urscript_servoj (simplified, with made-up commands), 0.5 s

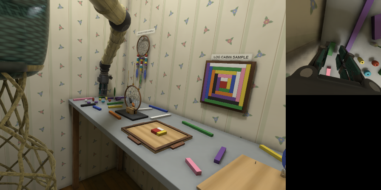R joints 87 -18 48 49 -61 -54 -100, 792 325 47, 1 7 -100, -36 -93 -7, 29. Torso joints 776. Camera -91 -620 289, 83 52 -18, 54 -84 8
servoj([1.5239, -0.3110, 0.8402, 0.8635, -1.0592, -0.9506, -1.7374])
rq_move(190)
set_torso([0.776])

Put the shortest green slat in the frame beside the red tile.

servoj([1.5111, -0.3231, 0.8281, 0.8491, -1.0630, -0.9406, -1.7319])
